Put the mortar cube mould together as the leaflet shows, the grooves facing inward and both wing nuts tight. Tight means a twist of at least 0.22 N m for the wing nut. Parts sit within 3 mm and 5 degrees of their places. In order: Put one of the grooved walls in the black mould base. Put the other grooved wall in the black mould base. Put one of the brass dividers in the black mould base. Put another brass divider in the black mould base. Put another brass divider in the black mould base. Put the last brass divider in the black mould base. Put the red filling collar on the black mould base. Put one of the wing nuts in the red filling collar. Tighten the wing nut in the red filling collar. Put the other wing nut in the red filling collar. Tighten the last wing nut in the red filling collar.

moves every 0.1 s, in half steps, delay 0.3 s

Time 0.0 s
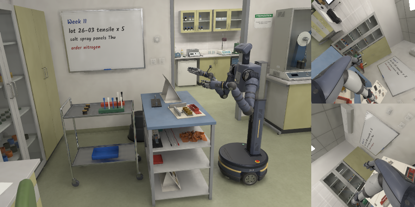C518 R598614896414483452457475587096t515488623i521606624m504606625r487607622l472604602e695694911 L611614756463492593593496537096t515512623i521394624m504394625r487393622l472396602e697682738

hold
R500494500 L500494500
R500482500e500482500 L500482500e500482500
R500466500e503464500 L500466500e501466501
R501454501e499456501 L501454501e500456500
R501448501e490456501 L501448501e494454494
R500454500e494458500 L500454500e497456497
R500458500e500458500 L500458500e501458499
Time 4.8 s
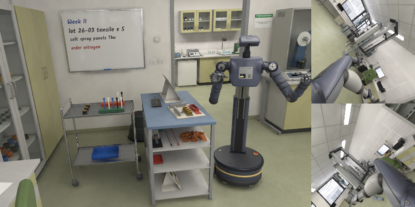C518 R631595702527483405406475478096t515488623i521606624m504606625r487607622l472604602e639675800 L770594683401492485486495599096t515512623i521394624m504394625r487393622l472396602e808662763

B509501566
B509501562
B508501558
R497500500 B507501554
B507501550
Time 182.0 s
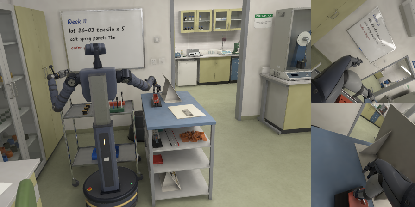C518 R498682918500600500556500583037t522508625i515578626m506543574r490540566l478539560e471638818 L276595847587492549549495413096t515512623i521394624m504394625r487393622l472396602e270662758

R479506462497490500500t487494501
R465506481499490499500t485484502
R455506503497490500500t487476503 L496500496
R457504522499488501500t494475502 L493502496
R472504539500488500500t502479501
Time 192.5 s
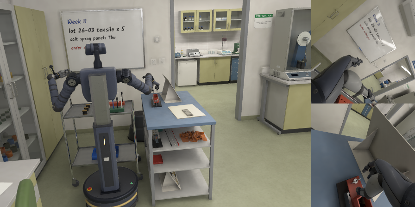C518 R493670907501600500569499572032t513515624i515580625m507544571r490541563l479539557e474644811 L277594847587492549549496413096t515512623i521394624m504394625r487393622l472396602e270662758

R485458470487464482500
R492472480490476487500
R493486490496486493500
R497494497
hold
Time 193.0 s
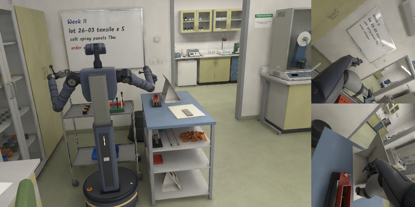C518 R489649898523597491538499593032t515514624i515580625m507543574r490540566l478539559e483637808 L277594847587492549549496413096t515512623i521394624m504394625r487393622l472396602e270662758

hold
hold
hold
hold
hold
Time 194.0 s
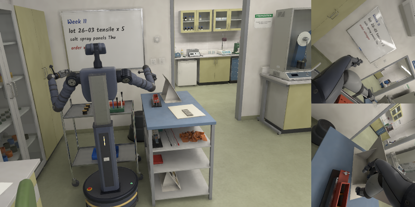C518 R488648897525596491534500594032t515514624i515580625m507543574r490540566l478539559e483637808 L277594847587492549549496413096t515512623i521394624m504394625r487393622l472396602e270662758

hold
hold
hold
hold
hold
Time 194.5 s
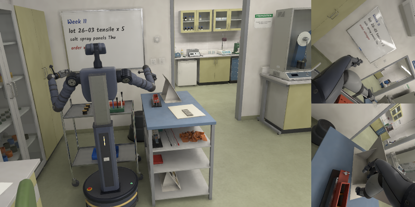C518 R488648897525596491534500594032t515514624i515580625m507543574r490540566l478539559e483637808 L277594847587492549549496413096t515512623i521394624m504394625r487393622l472396602e270662758

done
